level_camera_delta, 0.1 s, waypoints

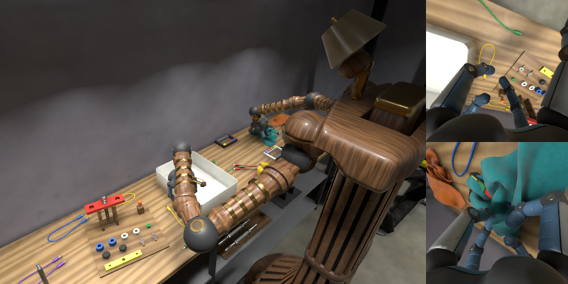R 449 1124 1938, 39 80 45, -91 42 3, 26, tips 0 -12 177, 34 0 132, 0 34 132, -19 0 179. L -94 972 992, 0 100 0, 30 0 -95, 162, tips 0 147 155, 20 0 178, 0 -34 132, -20 0 179. Base. Camera 1170, 3 54 84, 100 -5 0

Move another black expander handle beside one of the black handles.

R495509507499520501501t500500501i500500500m500500500r500500500 L500500500500500500500t500501499i500500500m500500500r499500499 B500499500
